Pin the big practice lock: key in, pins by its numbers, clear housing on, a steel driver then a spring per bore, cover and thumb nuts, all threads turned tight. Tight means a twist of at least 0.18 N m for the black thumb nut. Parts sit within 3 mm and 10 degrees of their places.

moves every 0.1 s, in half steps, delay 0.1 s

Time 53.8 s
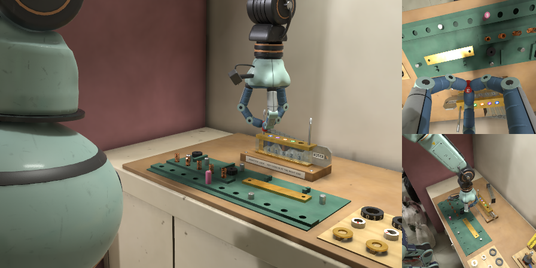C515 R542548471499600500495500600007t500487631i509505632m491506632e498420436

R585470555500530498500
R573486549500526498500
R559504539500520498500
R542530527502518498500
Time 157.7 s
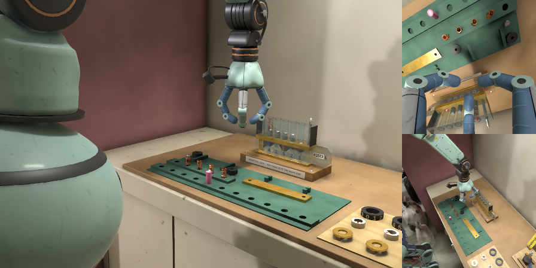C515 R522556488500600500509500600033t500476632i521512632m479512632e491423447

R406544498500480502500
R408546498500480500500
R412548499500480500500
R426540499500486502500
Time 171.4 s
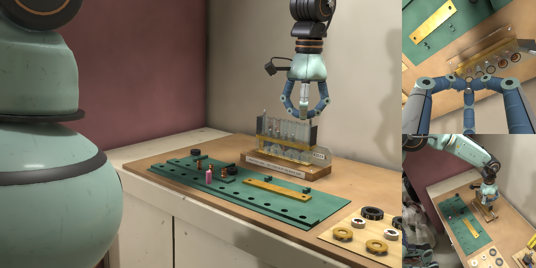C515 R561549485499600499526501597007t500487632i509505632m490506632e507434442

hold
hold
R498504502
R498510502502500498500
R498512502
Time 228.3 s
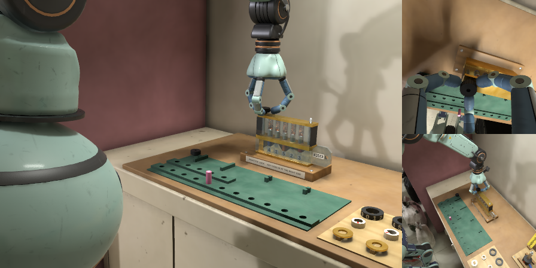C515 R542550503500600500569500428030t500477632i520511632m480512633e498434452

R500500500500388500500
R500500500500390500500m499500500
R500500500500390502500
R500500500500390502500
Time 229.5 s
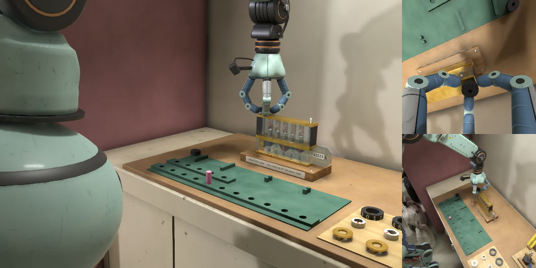C515 R542550503500600500490500599031t500477633i520511633m479512633e498434452

R500500500500390502500
R500500500500388500500
R500500500500390500500
R500500500500392502500
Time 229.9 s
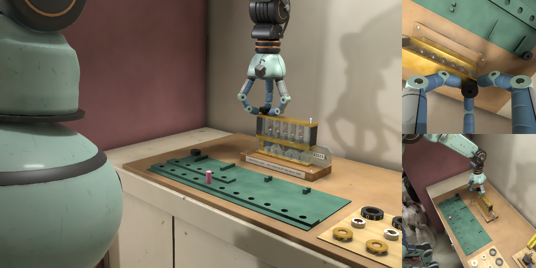C515 R542550503501600500420501560031t500477633i520511633m479512633e498434452

R500500500500390502500
R500500500500390500500
R500500500500390500500
R500500500500390502500
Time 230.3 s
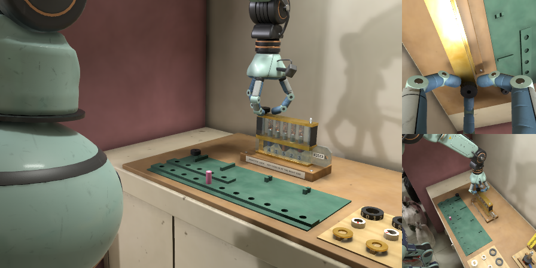C515 R542550503501600500402501482031t500477633i520511633m479512633e498434452

R500500500500396502500
R500500500502434500500
hold
R500500500500498500500
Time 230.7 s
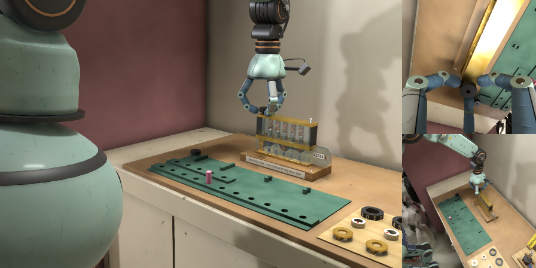C515 R542550503501600500422501437031t500477633i520511633m479512633e498433452

hold
R500500500t500505500i495498500m504498500
R500500500500504500500
R500500500500510500500i495497500m504498500
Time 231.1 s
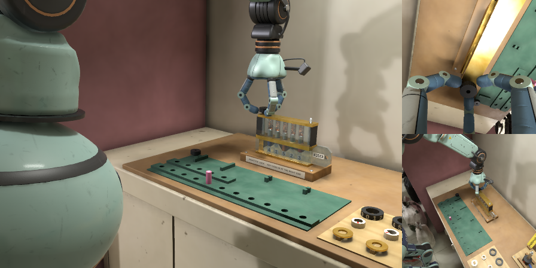C515 R542550503500600500421500438025t500480633i517510633m482511633e498434452

R500500500500516500500t500499500i495497500
R500500498500526500500i499499499m501499499
R500500498500558500500t500503498i496498497m505497497
R500500500500590500500t500506496i493497494m508495494
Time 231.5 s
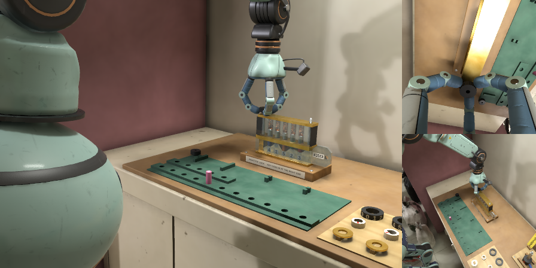C515 R542550503500600500412500452024t500479633i516508633m482511633e498434452

R500500502500608498500t500507496i492497495m508494494
R502498500500612498500i492496495m508492494
R502498500500610500500t500506497i491496494m509491494
R502498500500610500500t500506497i490496494
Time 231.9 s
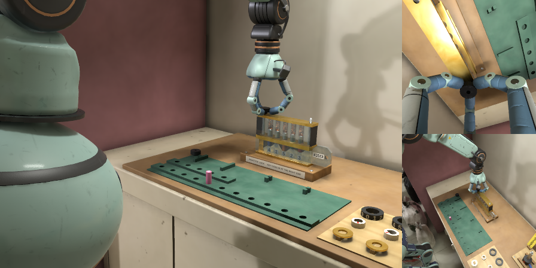C515 R541550503500600500408500539021t500481632i515508632m484511632e498434452

R502498500500610500500
R502498500500610500500
R504498500498610500500
R504498498498610498500
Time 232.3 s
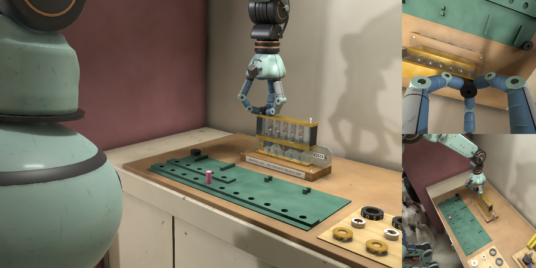C515 R541550504500600500466500594021t500482632i515508632m483511632e498434452

R504498498500610498500
R502498498500610500500
R502498498500610500500
R504500496500610498500
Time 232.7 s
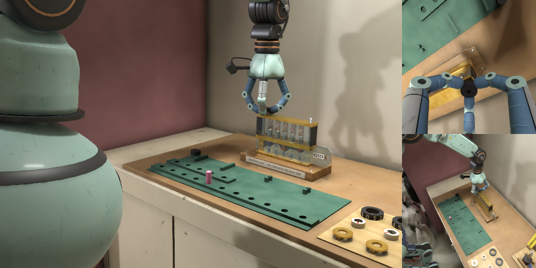C515 R541550504500600500536500593021t500482632i516508632m484510632e498434452

R502498496500612498500
R502498496500610500500t500506496i488495492m508493494
R502500496500610500500
R502500496500612498500
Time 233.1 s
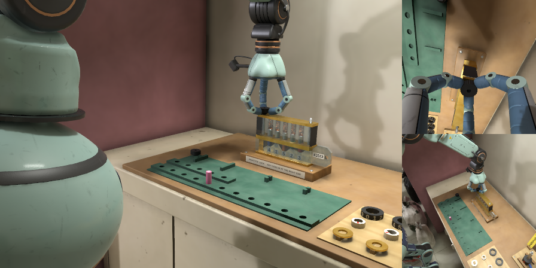C515 R542550504500600500596500527021t500481632i516509632m484508631e498434452

R500498496500610498500
R500498496500610498500
R500498496500612500500
R500498498502610500500m508496496
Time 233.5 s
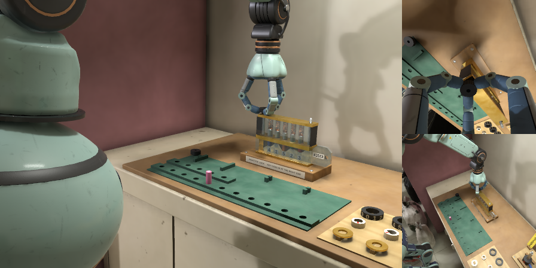C515 R542550504500600499585500448021t500481632i516509632m484508631e498434452

R500500498500612498500
R500498498500612498500
R500498498500610498500
R500498498500610498500
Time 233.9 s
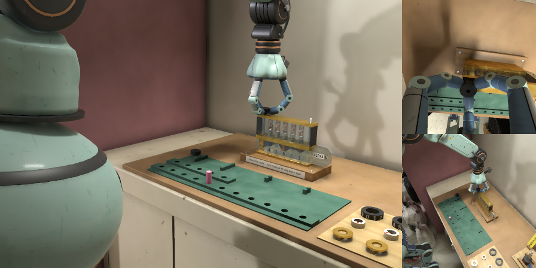C515 R542550504500600500519500402021t500481632i515508632m484509632e498434452

R500498498500610498500
R500498498500602500500
R500498500500564500500i490494493m509494494
R500498500500524500500
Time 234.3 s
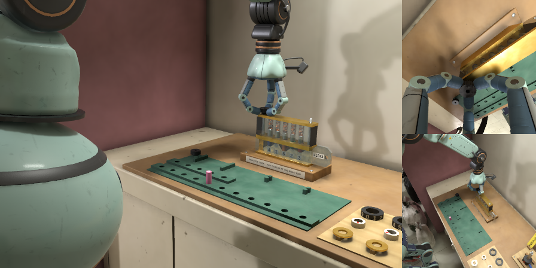C515 R542550503500600500453500412021t500481632i514509632m483509632e498434452

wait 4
R500496500
hold
hold
R500496500500496500500t500506497i493495495m507495496
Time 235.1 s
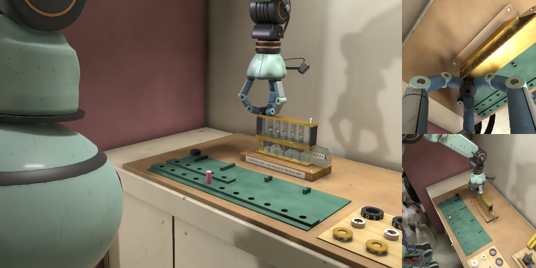C515 R542550503500600500451500413021t500481632i514509632m483509632e498434452

R500496500500490500500t500502499i497498498m503498499
R500498500500484500500t500499500i501500500m499501500
R500498500500474500500t500497500i503501500m498502500
R500498500500442500500t500496499i503502499m497502499
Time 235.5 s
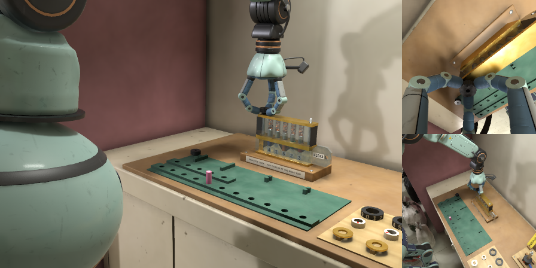C515 R542550503500600500460500408024t500479633i515509633m482509633e498434452

R500500500500410500500
R500500500500394500500t500499500
R500500500500390502500i503501500
R500500500500390502500
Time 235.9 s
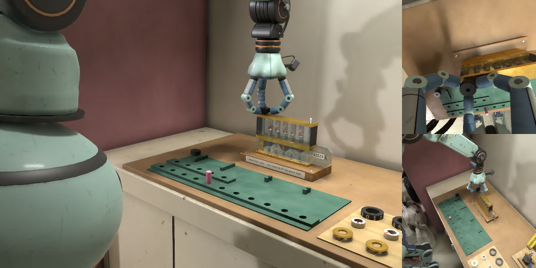C515 R542550504500600500525500403029t500476632i518511632m480511632e498434452

R500502498500388500500m500501501
R500500498500390500500
R500500500500392502500
R500500500500390502500
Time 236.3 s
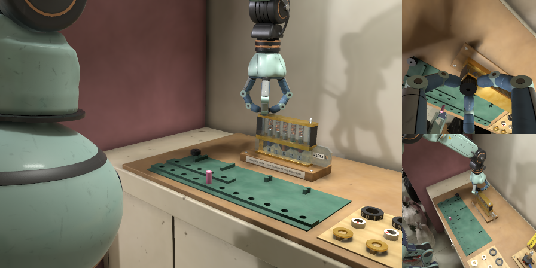C515 R542550503501600500583499444031t500476632i520512632m479512633e498433452

R500500500500390502500
R500500500500390502500
R500500500500390502500
R500500500500388500500
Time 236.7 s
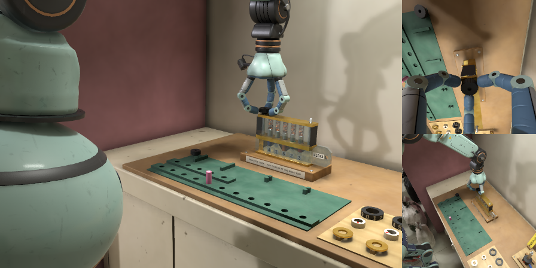C515 R542550503500600500595500532031t500477632i520512632m479512633e498434452

R500500500500388500500
R500500500500390502500
R500500500500392502500
R500500500500390502500
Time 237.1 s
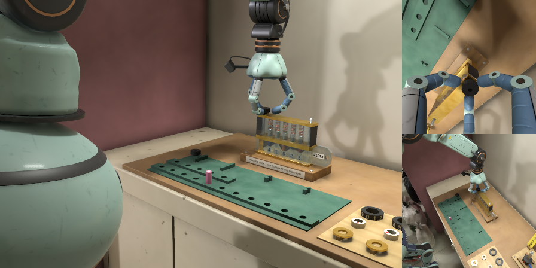C515 R542550503500600500540500592031t500477632i520512632m479512633e498434452

R500500500500390502500
R500500500500390500500
R500500500500390500500
R500500502500390502500
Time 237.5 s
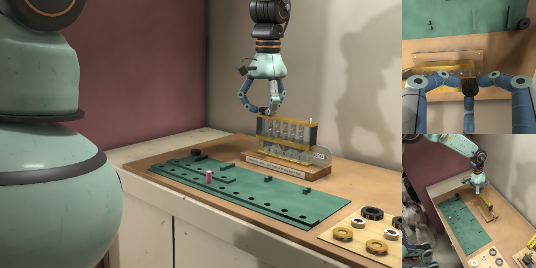C515 R542550503501600500460500592031t500477632i520512632m479512633e498433452

R500500500500390502500
R500500500500390500500
R500500500500390500500
R500500500500390502500
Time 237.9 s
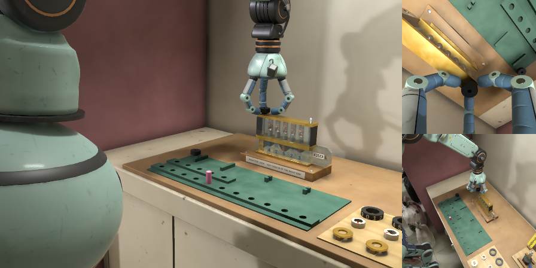C515 R542550503501600500406501533031t500477632i520512632m479512633e498434452

R500500500500390502500
R500500500500390502500
R500500500500398500500
R500500500502434500500
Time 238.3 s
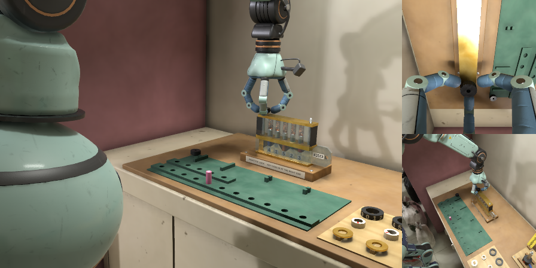C515 R542550503500600499411500454031t500477632i520512632m479512633e498434452

hold
hold
hold
hold
hold
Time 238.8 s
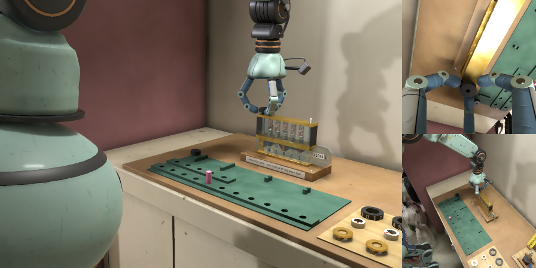C515 R542550503500600500422500438031t500477632i520512632m479512633e498433451

R500502500
hold
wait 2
R500500500500504500500t500505500i496498500m505497499
R500500500500510500500
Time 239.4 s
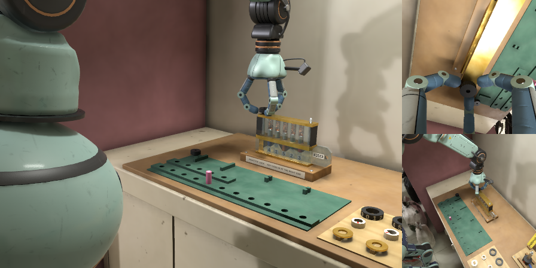C515 R542550503500600500421500439029t500478632i520511632m480511633e498434452

R500500500500516500500i496498500m504497500
R500500500498524500500t500499500i496498500m499500500
R500500500498556500500t500498500i496498500m499500500
R500500500500592498500t500499500i500501500m501499499
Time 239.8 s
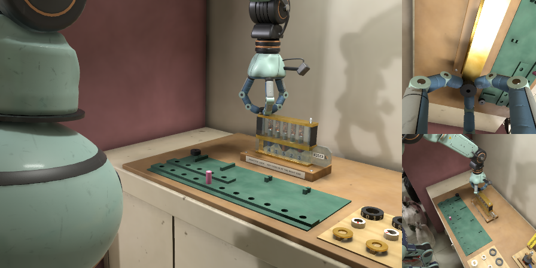C515 R542550503500600499408500460024t500479633i516509633m482511633e498434452

R500500500500608498500t500503498i496498497m506496497
R500500500500610500500t500507496i492496494m510494494
R502500500500610500500t500508496i489494493m512492492
R502500500500610498500i490495494
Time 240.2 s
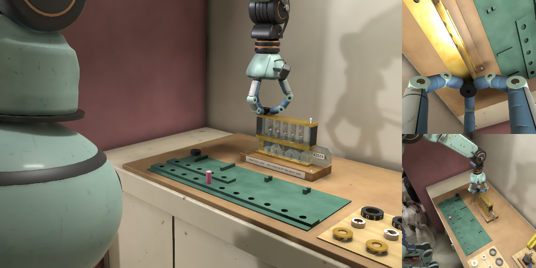C515 R541550503500600500408500539021t500481631i515508631m484511632e498434452

R502498500500610498500
R502498498500612498500
R502498498500610500500
R502498498500612500500
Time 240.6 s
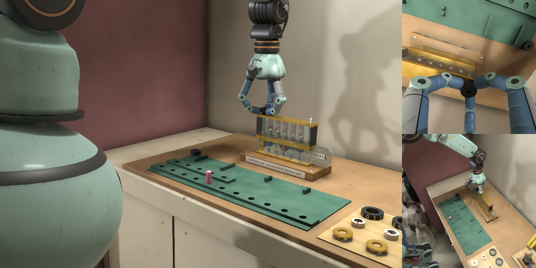C515 R541550504500600500466500594021t500482631i515508632m484511632e498434452

R504498498500610500500
R504498498500610498500
R502498496500612498500
R502498496500612500500
